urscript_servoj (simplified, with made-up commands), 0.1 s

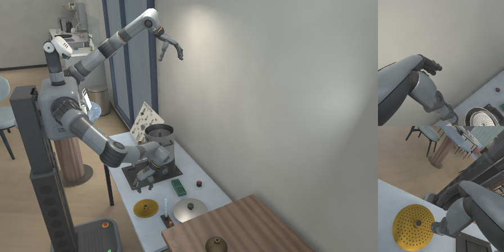R joints 40 61 -69 99 94 -91 -132, 386 -282 138, -1 0 -100, -100 10 1, 40, tips 16 19 123, 26 75 125, 6 75 124, -13 40 67. L joints 121 32 -67 40 -98 93 -146, 631 -24 780, 0 0 -100, -100 0 0, 96, tips 17 13 122, 29 -106 123, 6 -107 125, -18 -107 121. Torso joints 785. Base. Camera 174 -1391 1115, 34 82 -46, 93 -38 2
right: servoj([0.6921, 1.0672, -1.1980, 1.7321, 1.6470, -1.5880, -2.3060])
right: rq_move(150)
right: set_thumb([0.016, 0.019, 0.123])
right: set_index([0.026, 0.075, 0.125])
right: set_middle([0.006, 0.075, 0.124])
right: set_ring([-0.013, 0.040, 0.067])
left: servoj([2.1194, 0.5595, -1.1639, 0.7056, -1.7142, 1.6248, -2.5400])
left: rq_move(0)
left: set_thumb([0.017, 0.013, 0.122])
left: set_index([0.029, -0.106, 0.123])
left: set_middle([0.006, -0.107, 0.125])
left: set_ring([-0.018, -0.107, 0.121])
set_torso([0.785])
set_base([0.000, 0.000, 0.0000])

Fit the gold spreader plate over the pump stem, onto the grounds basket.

right: servoj([0.6676, 0.9797, -1.2598, 1.6147, 1.5556, -1.5395, -2.4104])
right: rq_move(149)
right: set_thumb([0.017, 0.019, 0.123])
left: servoj([2.1182, 0.5608, -1.1640, 0.7082, -1.7141, 1.6244, -2.5388])
set_base([0.000, 0.000, 0.0001])
